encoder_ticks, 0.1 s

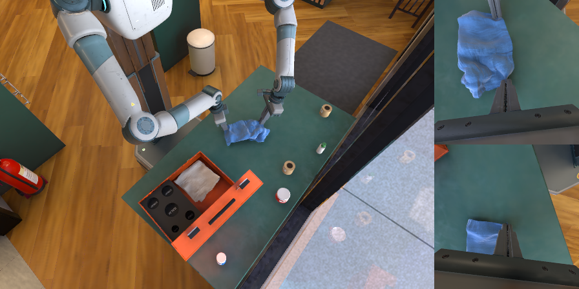R joints 54 18 -101 98 -138 66 40, 478 28 18, 15 18 -97, -78 62 0, 1. L joints 70 27 -114 71 98 -51 -89, 597 175 16, -14 -19 -97, -78 62 -1, 3. Torso joints 928. Base. Camera 920 -534 1103, -33 37 -87, 76 65 -1
2660,2251,902,3169,480,2794,2507,1,2842,2360,752,2860,3167,1466,1041,3,928,0,0,2048

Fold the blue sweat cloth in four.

2711,2262,908,3208,535,2819,2487,0,2882,2381,752,2909,3161,1447,1088,6,928,0,0,2048
